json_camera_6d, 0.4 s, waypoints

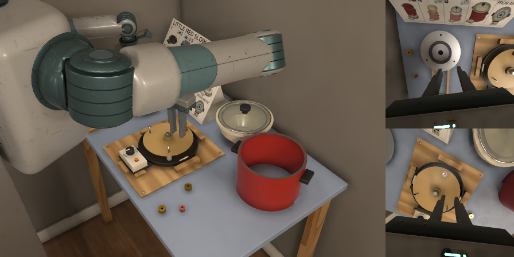R -52 11 1315, 2 77 64, 80 37 -48, 29. L -229 -169 1500, 2 77 64, 72 43 -54, 46. Base. Camera 961, -2 -77 -64
{"right": {"position": [-0.052, 0.011, 1.315], "rotation": [0.605, -0.514, 0.607, 0.796, 0.375, -0.476], "gripper": 0.029}, "left": {"position": [-0.229, -0.169, 1.500], "rotation": [0.694, -0.469, 0.547, 0.720, 0.433, -0.542], "gripper": 0.046}, "base": [0.000, 0.000, 0.000]}

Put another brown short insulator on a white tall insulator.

{"right": {"position": [-0.044, 0.096, 1.237], "rotation": [0.709, -0.460, 0.534, 0.705, 0.443, -0.555], "gripper": 0.033}, "left": {"position": [-0.322, -0.166, 1.570], "rotation": [0.099, -0.641, 0.761, 0.995, 0.046, -0.090], "gripper": 0.033}, "base": [0.000, 0.000, 0.000]}
